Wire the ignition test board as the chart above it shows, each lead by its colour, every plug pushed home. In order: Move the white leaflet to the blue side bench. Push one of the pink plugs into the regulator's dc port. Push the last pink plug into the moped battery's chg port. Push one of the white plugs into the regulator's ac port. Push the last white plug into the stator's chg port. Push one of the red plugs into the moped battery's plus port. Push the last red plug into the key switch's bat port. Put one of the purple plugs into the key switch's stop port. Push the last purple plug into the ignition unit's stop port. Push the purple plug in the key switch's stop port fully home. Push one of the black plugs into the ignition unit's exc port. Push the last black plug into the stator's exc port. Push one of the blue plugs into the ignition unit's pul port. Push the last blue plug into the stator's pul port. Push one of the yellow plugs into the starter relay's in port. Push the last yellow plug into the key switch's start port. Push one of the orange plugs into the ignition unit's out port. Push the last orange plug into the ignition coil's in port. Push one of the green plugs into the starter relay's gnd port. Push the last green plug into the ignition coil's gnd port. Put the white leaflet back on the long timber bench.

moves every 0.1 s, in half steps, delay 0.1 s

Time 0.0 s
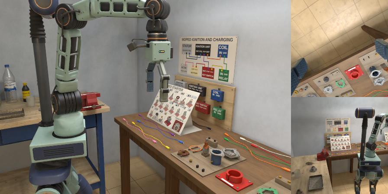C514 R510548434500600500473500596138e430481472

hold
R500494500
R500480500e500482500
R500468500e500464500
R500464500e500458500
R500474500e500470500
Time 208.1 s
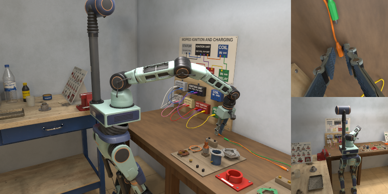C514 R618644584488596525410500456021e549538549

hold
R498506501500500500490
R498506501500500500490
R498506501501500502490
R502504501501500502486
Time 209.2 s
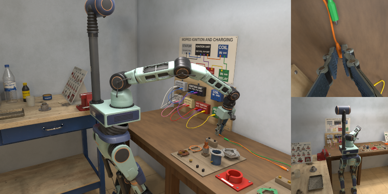C514 R618645584488596525410500456011e549538549

R496442507500504500500
R489408520500514500500
R481392536501524502500
R474388551501534502500
R471390560501542502500
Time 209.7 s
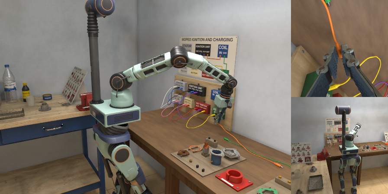C514 R615624589492596526405501468011e544524549

R469396562501544502500e448410521
R467398563501546502500
R466402565501550502500
R464406572502552499500
R460422579502558499500
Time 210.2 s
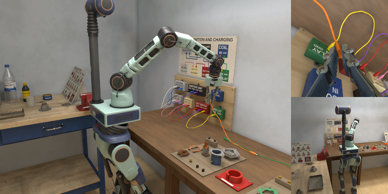C514 R606596607504596527401500513011e529499557

R453442587501564502500
R451470594501566502500
R451496594500564500500
R452514590500560500500
R454520583500556500500
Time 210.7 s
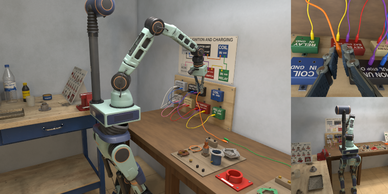C514 R593587631518596521425500566011e512484574

R464520566502544499500
R473512547502532499500
R485506523501518502500
R495502505500506500500
hold
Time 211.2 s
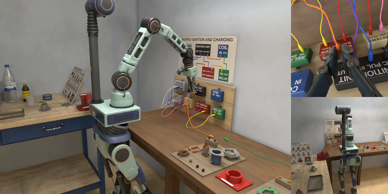C514 R585591644523596514448500586011e507482587

R502500499
hold
hold
R513506503
R525514508
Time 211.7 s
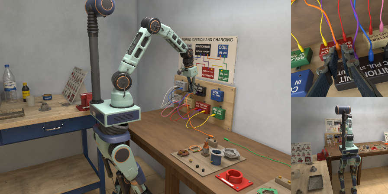C514 R586591644524596515448500586011e507482587

R532516512
R530512512
R524504510
R517502510
R515500508
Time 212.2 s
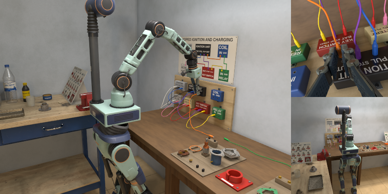C514 R593594647524596514448500586011e514487589

R515500508
R515498508
R518500512
R520500513
R523500515
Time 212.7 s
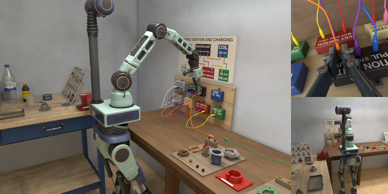C514 R596594648522597514448500586011e517489591

hold
hold
R508500506
R502500501
R500500500
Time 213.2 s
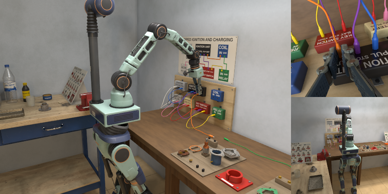C514 R597594649523596514448500586011e518490592

R498498499
hold
hold
R498498499500500500510
hold
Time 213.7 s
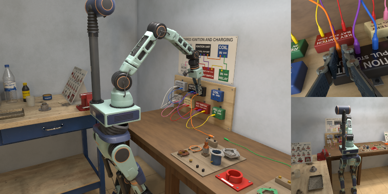C514 R597594649524596515448500586011e517489591

hold
hold
R499498498
R491476490500504500500
R485458475500510500500
R498476447500530500500
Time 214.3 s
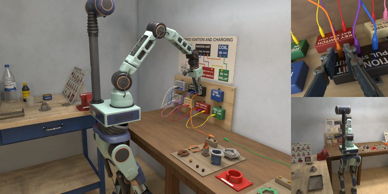C514 R596592648524596514449500586021e515487590

R518510422500552500500
R535540416500562500500e511508501
R538556419500562500500e525520508
R537562415500562500500e529524517
R532562412500562500500
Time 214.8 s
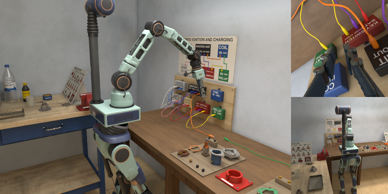C514 R600596629528596503491499600021e514487589

R522562407498562501500
R512562401498562501500
R501562396499564498500
R494560394499562498500
R490558397500558500500
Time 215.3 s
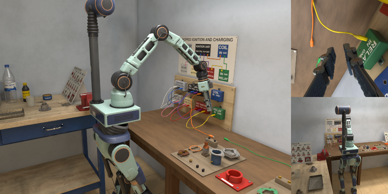C514 R606613603524596487549500587021e521493593

R492554403500554500500
R492544419498546501500
R493530446498532501500
R496516472498516499500
hold
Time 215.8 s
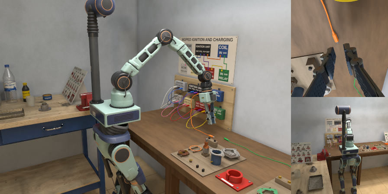C514 R604625581516596478581500559021e528499593

R500500500500500500500
hold
hold
hold
hold
hold
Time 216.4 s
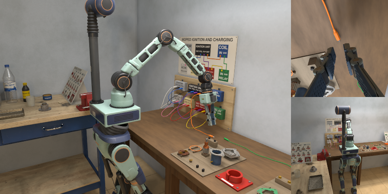C514 R603626579515596477583500555021e528500593

R498502501
hold
R500500500
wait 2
R500518500500494500500
R499538498500488500500
R499560498500486500500
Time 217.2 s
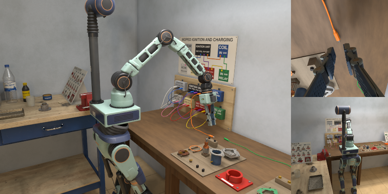C514 R603628579516596477582500557021e529500593

R499568498500484500500
R498560499500488500500
R500542500
R500528500
R500520500
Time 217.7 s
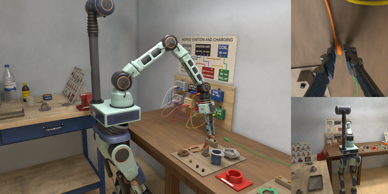C514 R603643578517596479576501565021e535508594

R500510500
R500506500500500500490
R500508500500500500490
R500508500500500500490
R500506500500500500492
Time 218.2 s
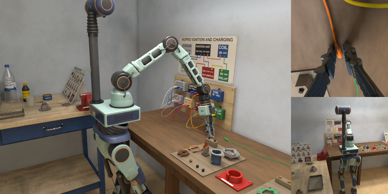C514 R603645579518596479576500565015e536509594

R500506500500500500494
R500506500500500500494
R500506500500500500494
hold
hold
R500476500
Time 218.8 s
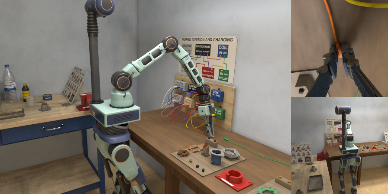C514 R603645579518596479576500565011e536509595

R499444504500496500500
R498410523500486500500e459442478
R499398542501472502500e450436476
R501404556499456502500e450444476
R499420565501444502500e455452473
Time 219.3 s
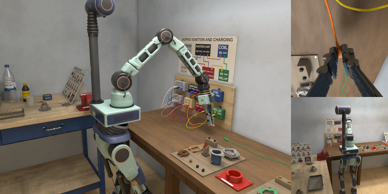C514 R603626585521596482565500576011e527498591

R498434561501438502500e465462470
R499440558501436502500e472468464
R499444556501438502500
R498446554500438500500
R498444554502436499500
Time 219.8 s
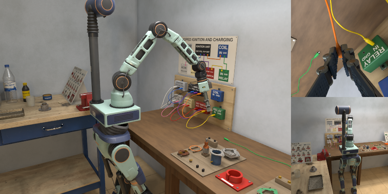C514 R603610599527596494518501598011e518488583

R498444554502436501500
R497446551501440502500
R497450549501444502500
R497460540500454500500
R499474525500468500500
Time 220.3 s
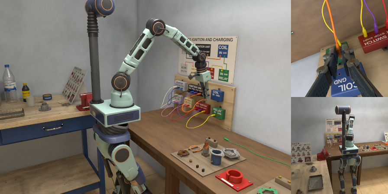C514 R602593615525596511458500591011e514485575

R500488515500482500500
hold
R500500500
hold
hold
hold
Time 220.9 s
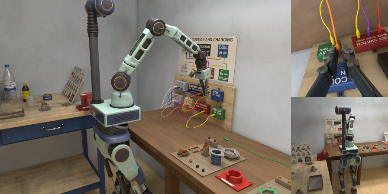C514 R601591617523596514448500585011e514485574

R514508505
R525514508
R532516510
R530510511
R524504510
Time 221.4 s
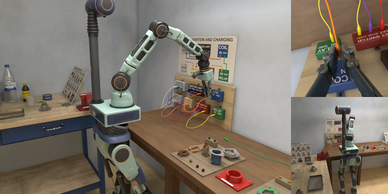C514 R607594619523596514448500585011e518488575

R517500510
R513500511
R513500509
R515500508
R519500509
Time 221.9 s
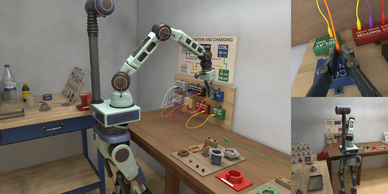C514 R611594621523596514448500585011e522491576

R520502511
R522502513
R522502513
hold
R507500504
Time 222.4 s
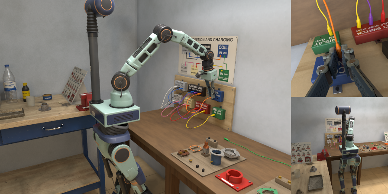C514 R613594622522597513448500586011e525493578

R502500501
R499500498
R498500499
R498500499
hold
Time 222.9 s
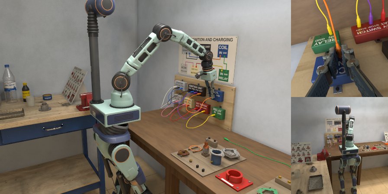C514 R612594622523596514448500586011e523492577

hold
R498500499501500502510
hold
hold
hold
R495486495
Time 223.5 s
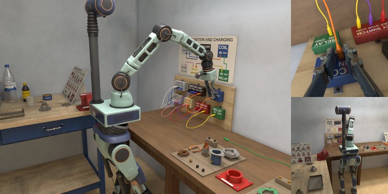C514 R612594622523596514448500586021e523492577

R486462487
R486444464499490498500
R496442431501474498500
R512470408502458499500
R524516404502444499500e527528418
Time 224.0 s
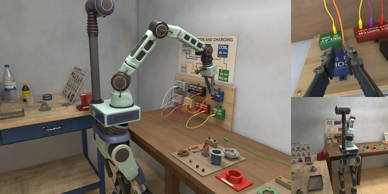C514 R610584614523596516441501581021e518487571

R529554415502438499500
R528576420504438499500
R524582427504438499500
R521584426502438499500
R524584427502438499500
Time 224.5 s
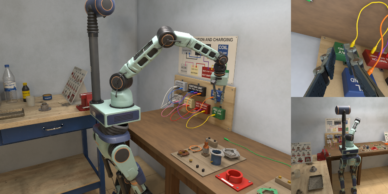C514 R616594593513595528410500543021e529501550

R523586425504436499500
R524584427504438499500
R523576432502444499500
R518566443502450499500
R513552457500462500500
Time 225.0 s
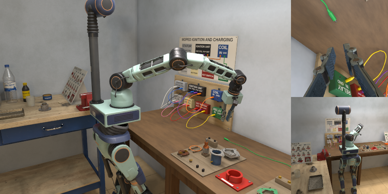C514 R622617573495594533401500486021e543529540

R509532473499476498500
hold
R501502498
hold
hold
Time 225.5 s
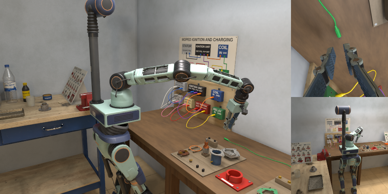C514 R625626565487594532408500462021e548542542

R500516500500496500500
R499536498500494500500
R499558496498492501500
R498566494498490501500
R499560496
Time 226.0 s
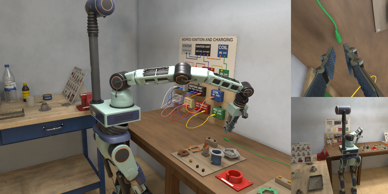C514 R625633564486594531409500458021e549546543

R499546498500498500500
R500528500
R500520500
hold
R500506500
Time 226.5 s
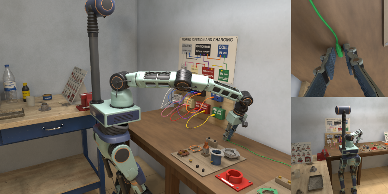C514 R624644564484594531410500456021e551554544

hold
R500506500500500500490
R500506500500500500490
R499506498500500500490
R498504499501500502494
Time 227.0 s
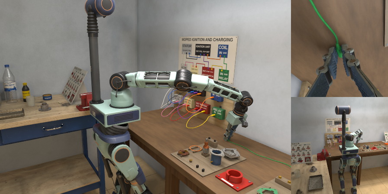C514 R625644564485594531410500455012e551554544

R498504499501500502494
R500504500498500501494
hold
hold
R499476502500502500500
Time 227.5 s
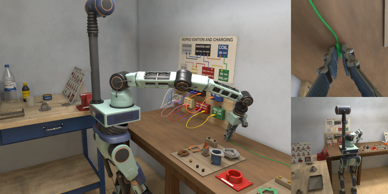C514 R625644564485594530411500455011e551555544

R496444507500508500500
R490412524500526500500
R483400544502546499500
R478408556502558499500e449374472
R475422561500564500500e447386490
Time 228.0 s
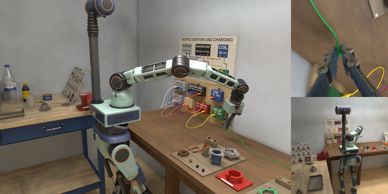C514 R622626570493594533402501479011e545535540

R476432563501566502500e449394510
R476432563502568501500e448396529
R475434561502566499500e446400544
R475434561500566500500e445408557
R477436560501566502500e446418569
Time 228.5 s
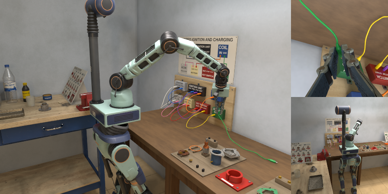C514 R615608587514594531408501540011e531505544

R478446562501566502500e449430578
R477484558501562502500
R479528553500556500500
R489570536500538500500
R497594518500520500500
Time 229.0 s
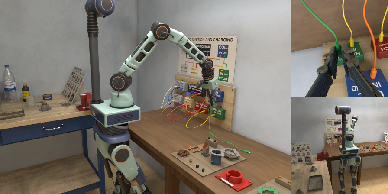C514 R609604602528594519444500583011e520490564

R502588506
R501564502
R500532500
hold
hold
